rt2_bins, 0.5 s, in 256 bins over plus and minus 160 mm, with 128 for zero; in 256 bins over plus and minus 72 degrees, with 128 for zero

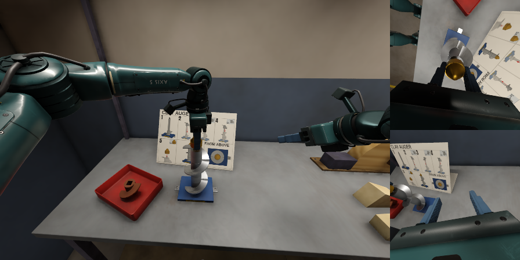R 476 -283 1186, 73 27 -64, 34 -94 0, 68. L 498 18 1143, 2 1 -100, 99 13 2, 40. Base. Camera 120 4 1410, 87 4 -50, 5 -100 0

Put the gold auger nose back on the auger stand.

0 128 128 128 128 128 128 98 128 128 121 128 128 128 187 128 128 128
